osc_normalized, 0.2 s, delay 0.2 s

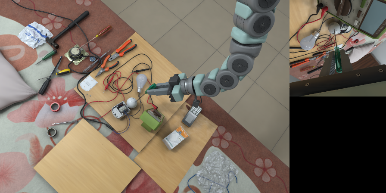R 302 120 174, 52 -57 -63, 84 45 30, 17. Base. Camera 601 297 1013, -29 -19 -94, -77 62 11

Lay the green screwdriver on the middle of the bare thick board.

[-0.034, 0.023, 0.074, 0.000, 0.000, 0.000, 0.97, 0.000, 0.000, 0.000]
